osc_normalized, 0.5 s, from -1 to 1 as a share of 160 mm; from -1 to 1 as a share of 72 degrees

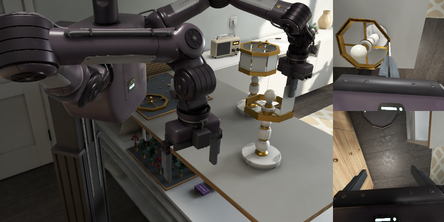R 383 -279 1120, 0 0 -100, 69 72 0, 110. L 603 275 1080, 0 0 -100, 74 -67 0, 2. Base. Camera 519 -871 1594, -27 83 -48, 95 31 -1

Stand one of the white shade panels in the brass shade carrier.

[0.000, 0.000, 0.000, 0.000, 0.000, 0.000, -1.00, -0.003, 0.008, -0.009, 0.000, 0.000, 0.000, 1.00, 0.000, 0.000, 0.000]
